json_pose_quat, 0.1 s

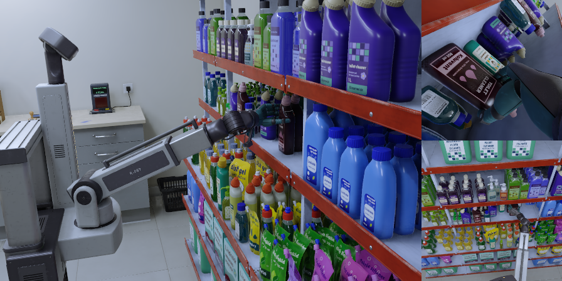R 796 -87 464, 97 -24 0, 24 97 -1, 77, tips 15 3 122, 21 96 121, 4 95 123, -13 95 120, -28 92 103. Base. Camera 167 -1565 832, 21 94 -27, 97 -23 -4
{"arm": {"position": [0.796, -0.087, 0.464], "rotation": [0.703, 0.079, 0.701, -0.090], "gripper": 0.077, "thumb": [0.015, 0.003, 0.122], "index": [0.021, 0.096, 0.121], "middle": [0.004, 0.095, 0.123], "ring": [-0.013, 0.095, 0.120], "little": [-0.028, 0.092, 0.103]}, "base": [0.000, 0.000, 0.000]}

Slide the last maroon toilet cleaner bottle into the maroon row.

{"arm": {"position": [0.796, -0.087, 0.467], "rotation": [0.703, 0.080, 0.701, -0.090], "gripper": 0.063, "thumb": [0.017, 0.035, 0.118], "index": [0.021, 0.081, 0.123], "middle": [0.004, 0.083, 0.123], "ring": [-0.012, 0.088, 0.120], "little": [-0.028, 0.091, 0.103]}}
